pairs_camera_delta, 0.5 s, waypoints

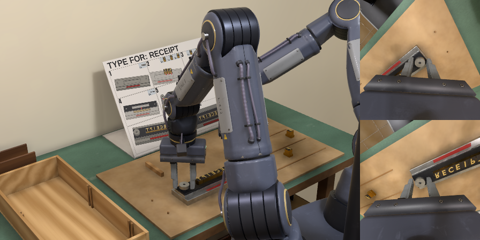R 164 109 1492, 2 90 43, -96 15 -25, 33. L 10 162 1390, 3 90 43, -99 -3 12, 33. Base. Camera 803, -2 -90 -43

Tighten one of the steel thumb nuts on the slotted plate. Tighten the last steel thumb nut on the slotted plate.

R: position x=+0 y=+1 z=+0 rotation rx=-0.5 ry=-11.0 rz=-4.8 grip=-20 | L: position x=+0 y=+0 z=+0 rotation rx=-0.4 ry=-10.6 rz=-5.2 grip=-20 | base forward=+0 left=+0 turn_left=+0.0
